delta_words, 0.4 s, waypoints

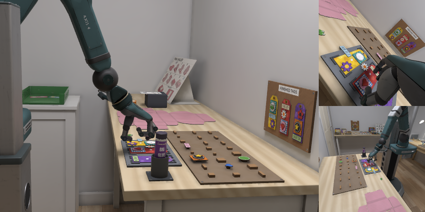R -53 313 1112, 1 100 0, 93 -1 37, 27, tips 16 18 107, 16 76 107, 6 43 75. Base. Camera 343, 1 17 99, 100 -4 0

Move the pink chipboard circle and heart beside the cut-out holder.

R left 1 down 31 away 2 tipaway 0 open 1t500500500i500500500m500500500 B500500500
